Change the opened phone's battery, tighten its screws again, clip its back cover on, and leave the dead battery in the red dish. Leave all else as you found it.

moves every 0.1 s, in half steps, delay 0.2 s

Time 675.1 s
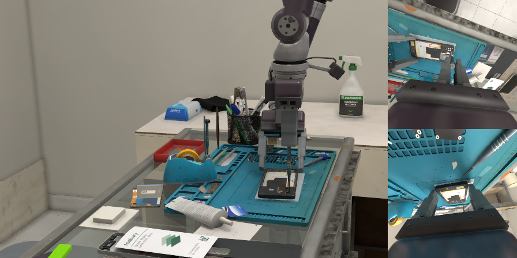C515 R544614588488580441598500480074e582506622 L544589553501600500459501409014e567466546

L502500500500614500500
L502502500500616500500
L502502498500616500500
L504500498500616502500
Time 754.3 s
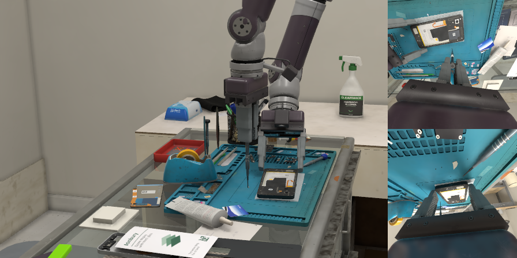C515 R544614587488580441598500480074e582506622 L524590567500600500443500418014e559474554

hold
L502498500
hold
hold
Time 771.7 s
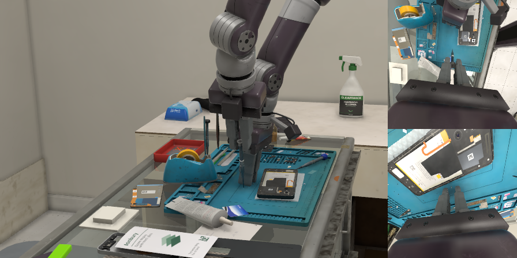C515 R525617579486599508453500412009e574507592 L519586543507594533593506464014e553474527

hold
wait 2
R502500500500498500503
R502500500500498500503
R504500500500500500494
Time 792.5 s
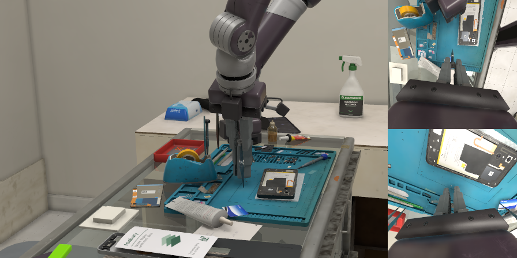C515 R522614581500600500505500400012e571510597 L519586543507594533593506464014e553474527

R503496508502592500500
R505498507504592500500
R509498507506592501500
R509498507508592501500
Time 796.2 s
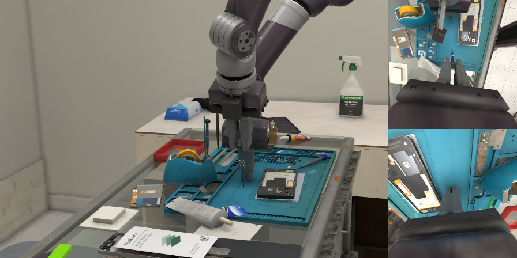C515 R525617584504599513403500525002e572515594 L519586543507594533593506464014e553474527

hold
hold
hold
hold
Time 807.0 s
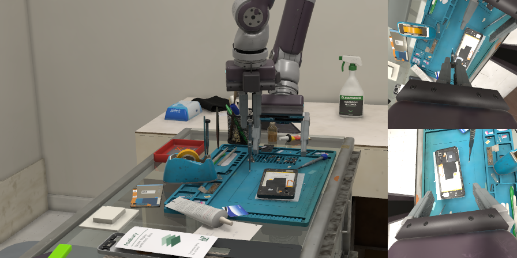C515 R544606590487579441402499521094e577496624 L526584570500599514600500502014e560467551

L506498497492470497500
L508496497494470499500
L508498497494468499500
L506498497494470497500
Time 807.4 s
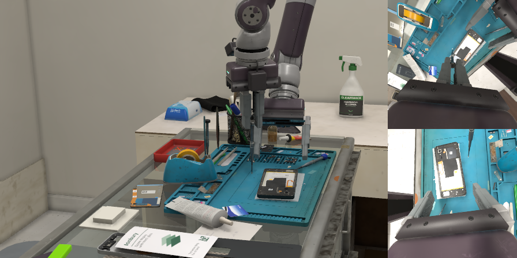C515 R544608590487580441402500521094e576497624 L527584569500600509597498525014e561466552

L506498497492470497500
R502498500 L506498497492470499500
L506498497494468499500
L508498497494468499500
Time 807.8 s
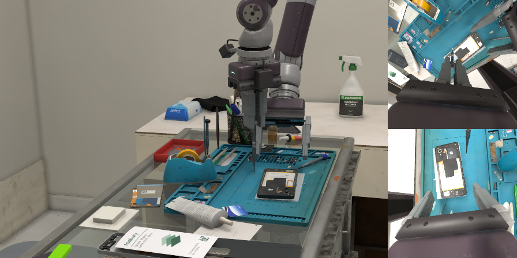C515 R544608590487580441402500521094e576497624 L528584568500600505589498546014e561466554

L508498497494474499500
L508500497496478502500
L509502495498482502500
L509502495500484500500
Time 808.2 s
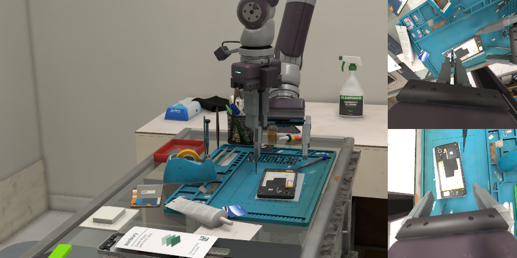C515 R544608590487580441402500521094e576497624 L529584567500600500577500563014e562466555

L509502493500484500500
L511504493500484500500
L511504493500484500500
L511504495500486500500
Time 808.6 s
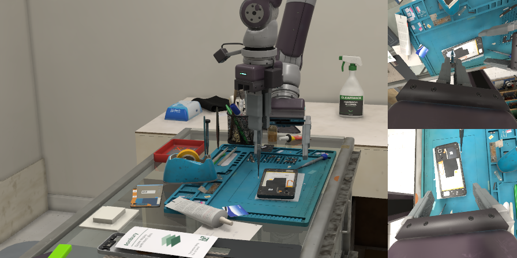C515 R544608590487580441402500521094e576497624 L531585566499600500569501573014e562466554

L508508497500490500500
L506510499500494500500
L504508498
L502502500
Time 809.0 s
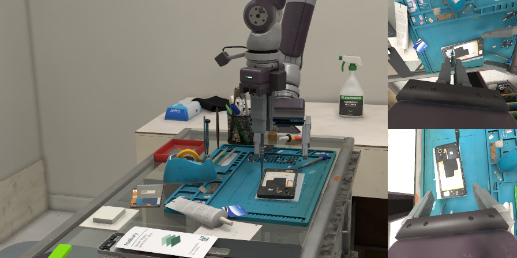C515 R544608590487580441402500521094e576497624 L532586565500600500562500578014e561467554

L502498500
hold
hold
hold
R501514492
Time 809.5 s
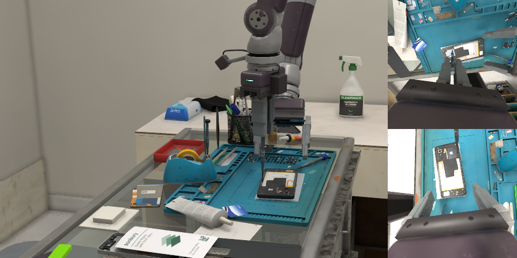C515 R544608590487580441402500521094e576497624 L532587565499600500562500579014e561467554

R500528484
R501532486
R503526492
R502514498
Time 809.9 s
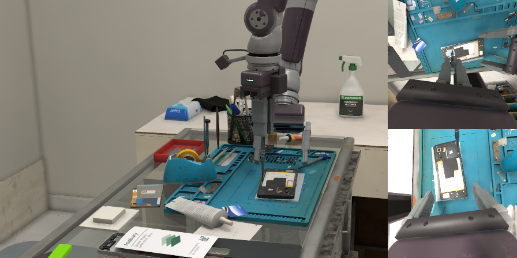C515 R544612588487580441402500521094e575501622 L532587565499600500562500579014e561467554

hold
hold
R504498500500500500474
hold
hold
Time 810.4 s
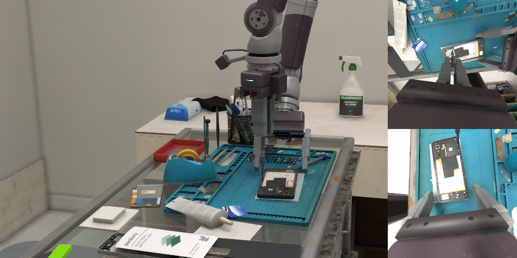C515 R544614588487580441402500521094e575503622 L532587565499600500562500579014e561467554

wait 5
R502498498
hold
hold
hold
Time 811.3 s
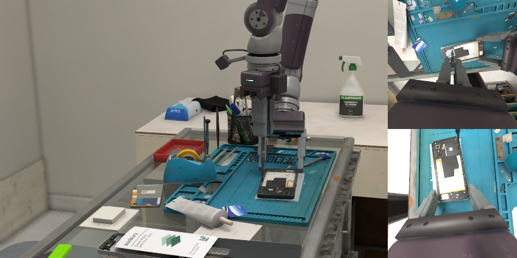C515 R544614587487580441402500521074e575503622 L532587565499600500562500579014e561467554

L504500500
L506502501
L506504501
L504504500
hold
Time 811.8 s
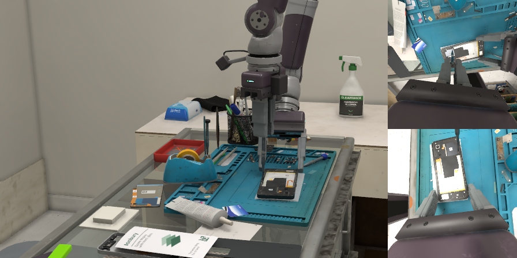C515 R544614587487580441402500521074e575503622 L533588565499600500562500579014e561467554

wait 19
L500500500
hold
L502498498
hold
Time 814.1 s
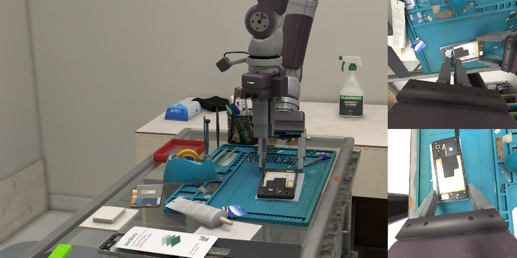C515 R544614587487580441402500521074e575503622 L532588565499600500562500579014e560468555

hold
hold
hold
hold
hold
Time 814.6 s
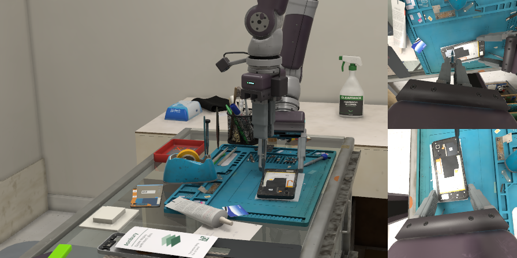C515 R544614587487580441402500521074e575503622 L533588565499600500562500579014e560468554

hold
hold
hold
hold
hold
L502498502
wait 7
L504498498
hold
hold
hold
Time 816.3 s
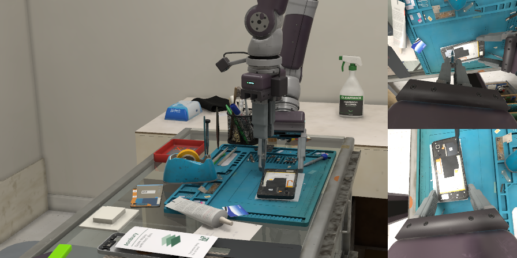C515 R544614587487580441402500521074e575503622 L533588565499600500562500579014e561468554

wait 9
L502498502
L502500502
hold
hold
hold
hold
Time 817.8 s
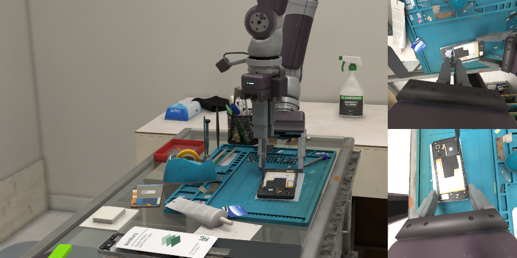C515 R544614587487580441402500521074e575503622 L533589565499600500562500579014e560468555

hold
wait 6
L504498498
hold
hold
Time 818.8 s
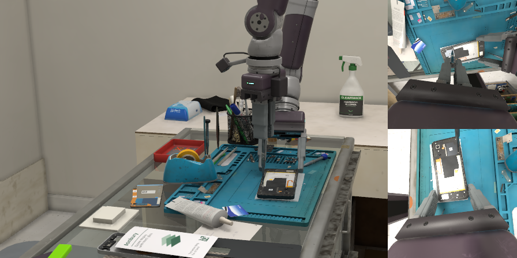C515 R544614587487580441402500521074e575503622 L533589565499600500562500579014e560468555

hold
hold
hold
hold
hold
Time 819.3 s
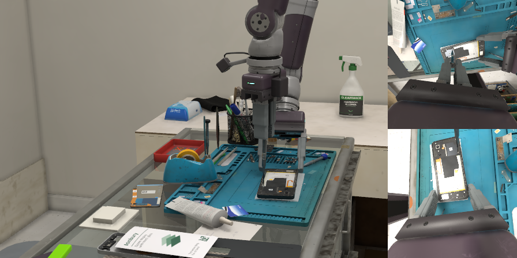C515 R544614587487580441402500521074e575503622 L533589565499600500562500579014e560468555

hold
L502500500
hold
hold
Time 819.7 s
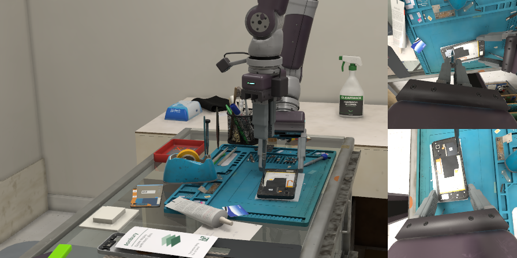C515 R544614587487580441402500521074e575503622 L533589565500600500562500579014e560468555

L502500500
hold
L502502500
hold
L502502500
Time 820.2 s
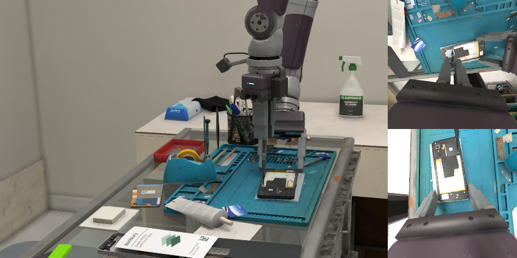C515 R544614587488580441402500521074e575503622 L533589565500600500562500579014e560468555

hold
hold
hold
hold
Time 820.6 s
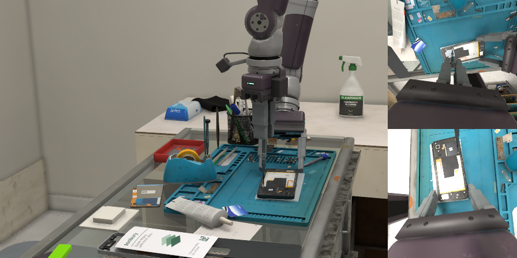C515 R544614587487580441402500521074e575503622 L533589565499600500562500579014e560468555

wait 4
L502500500
hold
hold
L502498500
R502498500500500500510
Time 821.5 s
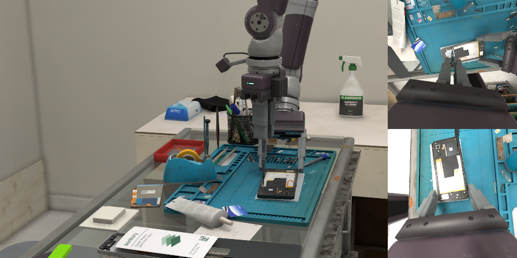C515 R544614587487580441402500521074e575503622 L533589565500600500562500579014e560468555

hold
L504496500
hold
hold
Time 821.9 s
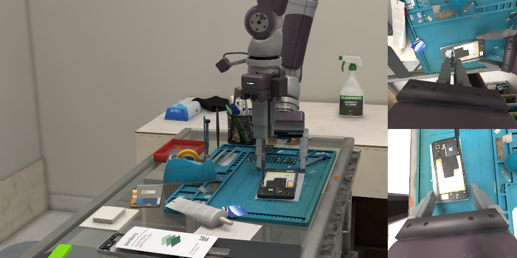C515 R544614587488580441402500521084e575503622 L533588565499600500562500579014e560468555

L502498500
hold
hold
hold
hold
hold
hold
hold
hold
L502498500
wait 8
L502498502
hold
L502498500
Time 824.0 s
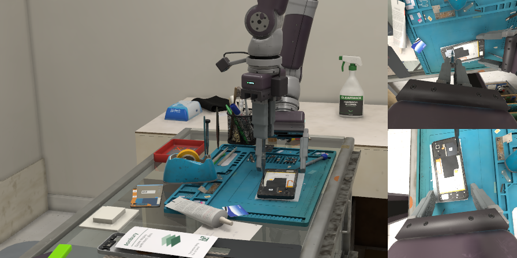C515 R544614587488580441402500521084e575503622 L533588565499600500562500579014e561468555

hold
hold
hold
hold
hold
hold
hold
hold
hold
hold
L504498500
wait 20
L502498500
hold
hold
hold
L502498500
hold
hold
hold
hold
hold
hold
hold
hold
hold
R502500500 L502500500
hold
R502502500 L502500500
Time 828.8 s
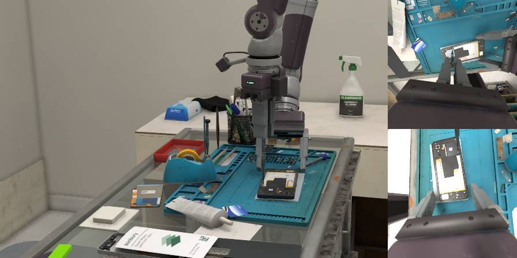C515 R544614587488580441402500521084e575503622 L533588565499600500562500579014e560468555

R502500500
hold
hold
hold
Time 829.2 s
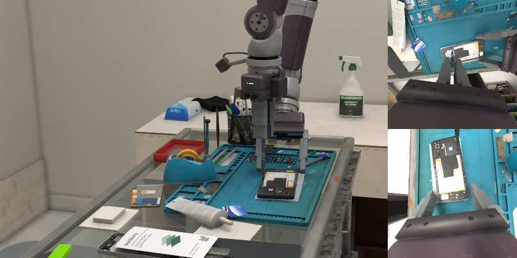C515 R544615587488580441402500521084e575504622 L532589565499600500562500579014e560468555

hold
hold
hold
hold
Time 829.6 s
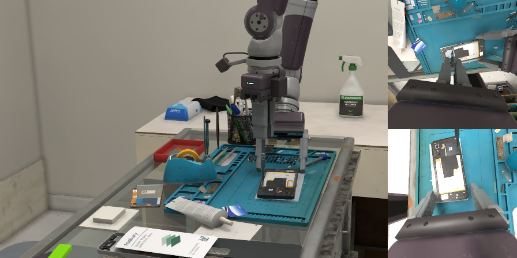C515 R544615587488580441402500521084e575504622 L532589565499600500562500579014e560468555

hold
hold
hold
hold
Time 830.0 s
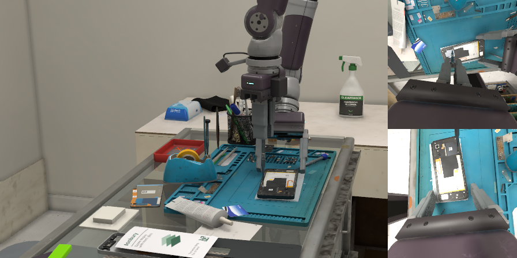C515 R544615587488580441402500521084e575504622 L532589565499600500562500579014e560468555

L504498500
hold
hold
hold
